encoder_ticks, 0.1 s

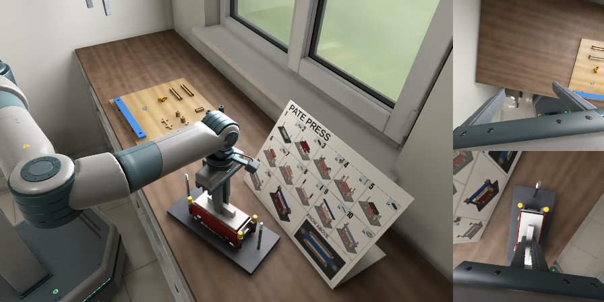R joints 86 104 -90 94 -90 85 -101, 330 -758 94, 0 -1 -100, -100 -3 0, 13. L joints 109 37 -94 81 104 -99 45, 676 256 292, 0 0 -100, 0 -100 0, 128. Torso joints 660. Base. Camera -72 -1119 795, 56 48 -68, 65 -76 0
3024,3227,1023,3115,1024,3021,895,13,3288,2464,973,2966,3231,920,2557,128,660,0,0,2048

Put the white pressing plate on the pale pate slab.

3021,3226,1018,3114,1025,3012,895,0,3288,2464,973,2966,3231,920,2557,128,660,0,0,2048
